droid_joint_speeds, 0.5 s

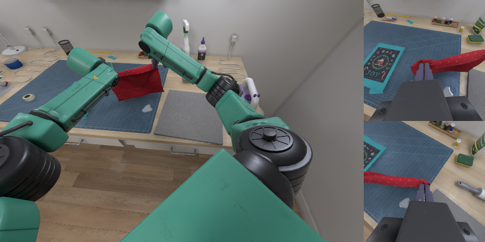R joints 63 41 -42 84 44 -87 39, 649 -321 1070, 55 -10 -83, -25 -97 -5, 2. L joints 91 -11 -98 42 67 -42 44, 709 -132 1066, 69 -34 -64, -41 -91 4, 2. Torso joints 781. Camera 111 -49 1404, 45 -38 -81, -64 -77 0

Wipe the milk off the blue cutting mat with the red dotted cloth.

[0.00, -0.15, -0.05, -0.20, 0.18, -0.42, 0.07, 0.95, -0.07, 0.02, 0.06, 0.14, 0.17, -0.46, -0.03, 0.95, 0.000]
